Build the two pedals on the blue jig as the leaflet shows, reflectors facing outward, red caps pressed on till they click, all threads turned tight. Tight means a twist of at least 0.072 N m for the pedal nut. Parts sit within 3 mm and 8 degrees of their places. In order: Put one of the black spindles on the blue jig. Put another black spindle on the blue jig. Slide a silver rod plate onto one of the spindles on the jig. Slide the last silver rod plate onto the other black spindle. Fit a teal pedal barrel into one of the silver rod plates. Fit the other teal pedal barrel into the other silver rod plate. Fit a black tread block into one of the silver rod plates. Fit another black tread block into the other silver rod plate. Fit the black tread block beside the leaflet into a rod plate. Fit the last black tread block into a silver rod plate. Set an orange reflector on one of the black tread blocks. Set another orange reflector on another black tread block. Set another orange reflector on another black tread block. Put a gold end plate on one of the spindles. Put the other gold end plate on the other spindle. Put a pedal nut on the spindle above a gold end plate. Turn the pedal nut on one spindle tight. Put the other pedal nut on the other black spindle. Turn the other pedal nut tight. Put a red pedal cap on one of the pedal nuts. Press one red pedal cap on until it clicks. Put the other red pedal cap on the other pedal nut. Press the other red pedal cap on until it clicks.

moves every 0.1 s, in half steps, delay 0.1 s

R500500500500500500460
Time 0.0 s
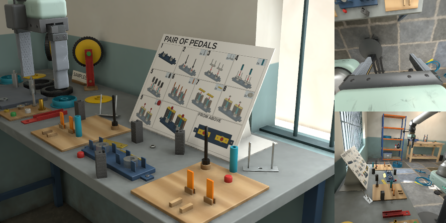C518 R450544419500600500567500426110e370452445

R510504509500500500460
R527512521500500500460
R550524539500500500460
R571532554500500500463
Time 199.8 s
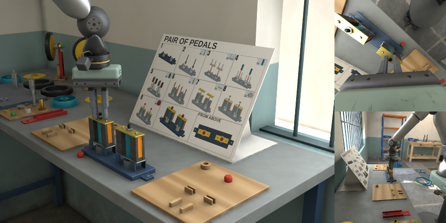C518 R458588501500600500403500524013e394466487

hold
hold
R498500499500500500510
R498500499500500500507
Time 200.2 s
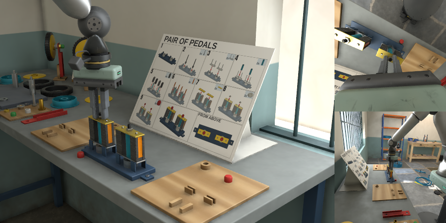C518 R457588501500600500405500530017e393466487

hold
hold
R502500501500496500500
R500500500500460500500
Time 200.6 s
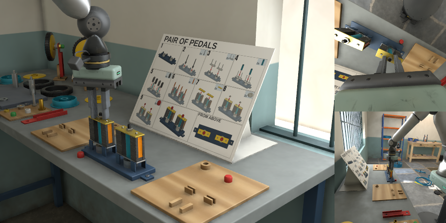C518 R457588501500600500404500528020e393466487

R500500500500416500500
R500498500500394500500
R500498500500388500500
R500500500500386500500
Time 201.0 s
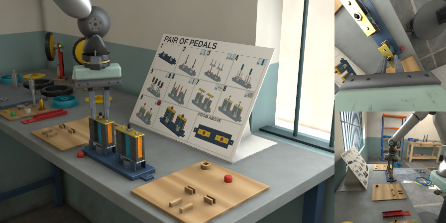C518 R457587501500600500410500456020e396465482

R500500500500386500500
R500500500500388500500
R500500500500388500500e514500463
R500500500500386500500
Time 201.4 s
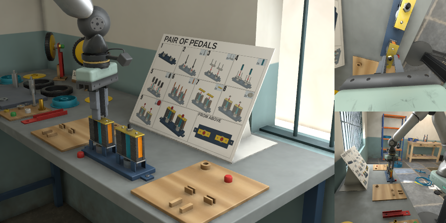C518 R457588501500600500477500403020e399465474

R501498498500388500500
R500500500500388500500
R500502500500388500500
R500500500500388500500
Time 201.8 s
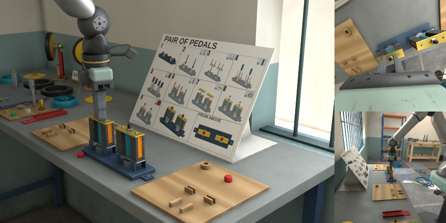C518 R457587501500600500560500420020e402466468

R500498500500388500500
R500500500500388500500
R500500500500388500500
R500500500500388500500
